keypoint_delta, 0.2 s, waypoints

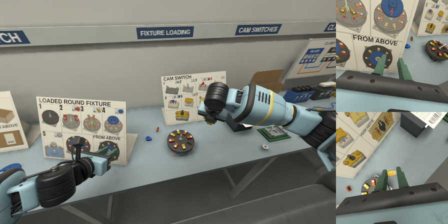R 204 413 433, 21 90 39, 90 -1 -45, 25. L -240 454 292, 18 55 82, 98 0 -21, 32. Base. Head -12 40. Camera 574, 0 64 77, 100 0 0

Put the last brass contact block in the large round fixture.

R462525486527500486481500507 B500500500 E500500
